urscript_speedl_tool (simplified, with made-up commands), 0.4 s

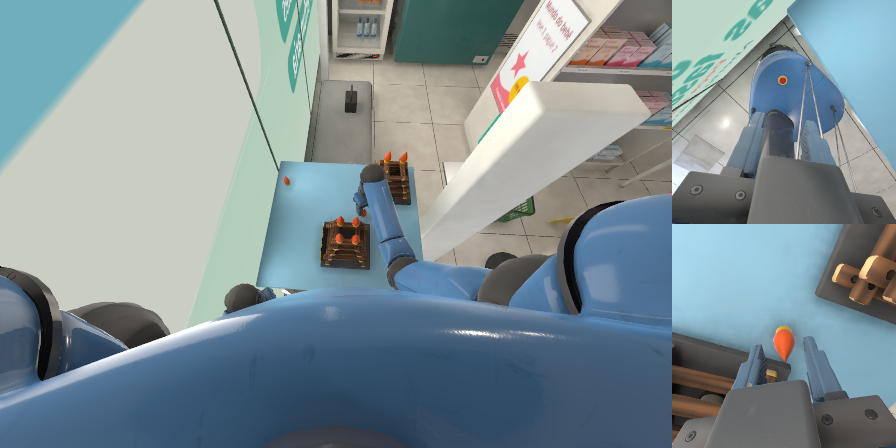R 117 803 434, 0 100 0, 90 0 44, 42. L -218 775 58, 0 100 0, 80 0 59, 42. Base. Camera 860, 0 91 42, 100 0 0

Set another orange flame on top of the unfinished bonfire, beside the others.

right: speedl(in_tool([-0.001, -0.001, 0.085, 0.00, 0.00, 0.00]), a=5)
right: rq_move(140)
left: speedl(in_tool([0.000, 0.000, 0.000, 0.00, 0.00, 0.00]), a=5)
left: rq_move(141)
set_base([0.000, 0.000, 0.000])
